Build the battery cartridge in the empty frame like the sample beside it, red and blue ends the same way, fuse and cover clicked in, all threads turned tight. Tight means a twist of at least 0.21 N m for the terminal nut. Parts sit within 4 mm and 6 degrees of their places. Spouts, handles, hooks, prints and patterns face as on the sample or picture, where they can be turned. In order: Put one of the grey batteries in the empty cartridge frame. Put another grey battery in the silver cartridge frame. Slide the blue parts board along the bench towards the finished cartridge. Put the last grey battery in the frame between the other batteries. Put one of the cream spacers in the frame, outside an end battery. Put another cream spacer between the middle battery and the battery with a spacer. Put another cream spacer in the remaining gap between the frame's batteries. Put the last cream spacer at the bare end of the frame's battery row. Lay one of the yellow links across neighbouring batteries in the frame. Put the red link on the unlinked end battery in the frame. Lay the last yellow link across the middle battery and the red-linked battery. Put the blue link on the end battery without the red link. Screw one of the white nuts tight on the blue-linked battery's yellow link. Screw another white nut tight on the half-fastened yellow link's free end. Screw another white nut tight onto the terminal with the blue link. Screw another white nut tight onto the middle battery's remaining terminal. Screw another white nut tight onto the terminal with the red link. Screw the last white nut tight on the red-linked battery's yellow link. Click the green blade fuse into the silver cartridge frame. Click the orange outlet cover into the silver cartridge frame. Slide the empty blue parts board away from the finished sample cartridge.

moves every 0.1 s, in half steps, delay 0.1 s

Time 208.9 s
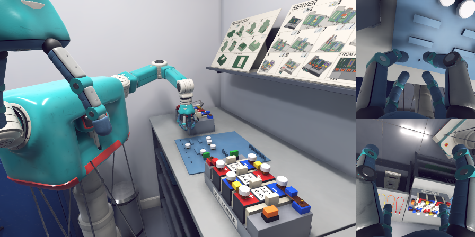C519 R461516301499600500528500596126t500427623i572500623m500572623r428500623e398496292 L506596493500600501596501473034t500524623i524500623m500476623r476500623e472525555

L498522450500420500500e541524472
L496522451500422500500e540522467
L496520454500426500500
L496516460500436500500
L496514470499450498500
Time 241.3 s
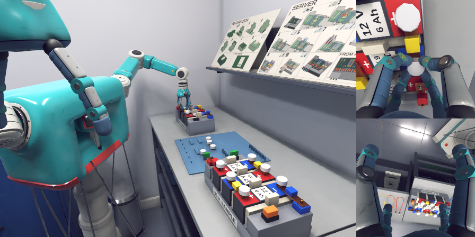C519 R461516301499600500528500596126t500427623i572500623m500572623r428500623e398496292 L505587555500600500433500426019t500515623i515500623m500483623r482500623e437510565

L497494503501612502500
L497494503500588500500
L498494501500544500500
hold
L498494501
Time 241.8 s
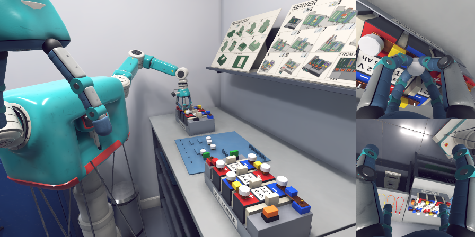C519 R461516301499600500528500596126t500427623i572500623m500572623r428500623e398496292 L504587555500600500400500497019t500515622i515500623m500483623r482500623e437510565

hold
Lt500486492i480500488m499521488r521500489
Lt500501500i499500500m500501500r501500500
Lt500502500i501500500m500499500r499500500
L498496501500498500500t500503500i502500500m500498500r498500500
L498496501500474500500t500503499i503500499m500497499r497500499
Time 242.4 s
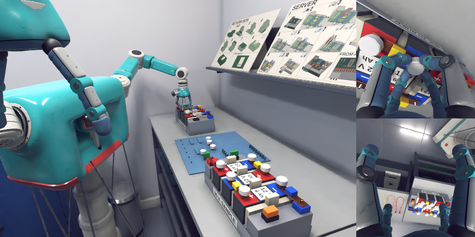C519 R461516301499600500528500596126t500427623i572500623m500572623r428500623e398496292 L504587555500600500400500497024t500518623i517500624m500481624r480500624e437510565

L498498501500432500500t500504500i506500499m500496499r495500499
L497498500500400500500t500504500i506500499r497500499
L499498498499390498500i504500500r498500500
L500498500500388497500e498504501
L498500501500386500500
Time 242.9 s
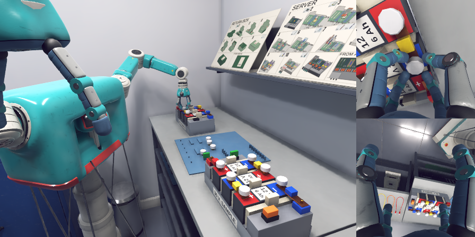C519 R461516301499600500528500596126t500427623i572500623m500572623r428500623e398496292 L504587555500600500428500431032t500523623i523500623m500477623r477500623e437509565

L499498498500386500500
L499498498500386500500
L499498498499386498500
L506496501500386497500
L515496503502386496500i496500499
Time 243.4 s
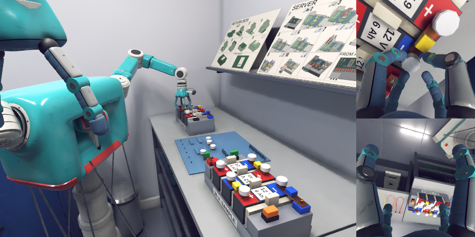C519 R460516301499600500528500596126t500427623i572500623m500572623r428500623e398496292 L502587555498600500523500403033t500523623i529500624m500477623r477500623e437509565

L522496508503384495500i490500498
L527498514504406492500t500502501i484500497
L505504503500452500500i494500499
Li499500500e498506504
L496494498
